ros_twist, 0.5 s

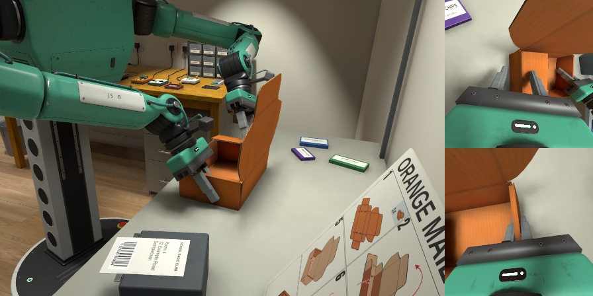R 626 -53 826, 58 15 -80, 25 -97 0, 9. L 575 176 885, 52 -31 -80, 4 -92 38, 50. Base. Camera 1009 -572 1213, -53 75 -39, 81 59 3

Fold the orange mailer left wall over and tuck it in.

right_twist: {linear: {x: 0.000, y: 0.000, z: 0.000}, angular: {x: 0.00, y: 0.00, z: 0.00}}
right_gripper: {position: 0.008}
left_twist: {linear: {x: 0.004, y: -0.042, z: -0.023}, angular: {x: 0.40, y: -0.19, z: 0.22}}
left_gripper: {position: 0.041}
cmd_vel: {linear: {x: 0.000, y: 0.000}, angular: {z: 0.000}}
